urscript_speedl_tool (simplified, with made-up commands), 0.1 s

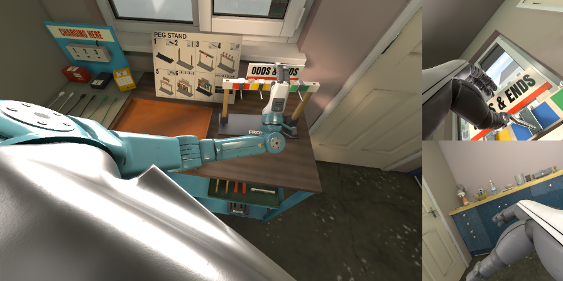R 500 502 -233, 45 34 83, 89 -25 -38, 96, tips 15 -12 123, 21 106 124, 4 106 125. L 217 331 486, 7 -1 100, 1 100 1, 46, tips 15 -16 124, 21 -77 125, 4 -77 125. Base. Head 38 55. Camera 602, 0 82 57, 100 0 0

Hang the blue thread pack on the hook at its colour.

right: speedl(in_tool([0.000, 0.000, 0.000, 0.00, 0.00, 0.00]), a=5)
right: rq_move(0)
right: set_thumb([0.000, 0.000, 0.000])
right: set_index([0.000, 0.000, 0.000])
right: set_middle([0.000, 0.000, 0.000])
left: speedl(in_tool([-0.014, -0.009, -0.083, -0.43, 0.22, 0.28]), a=5)
left: rq_move(133)
left: set_thumb([0.000, 0.000, 0.000])
left: set_index([0.000, 0.000, 0.000])
left: set_middle([0.000, 0.000, 0.000])
set_base([0.000, 0.000, 0.00])
set_head([0.00, 0.00])
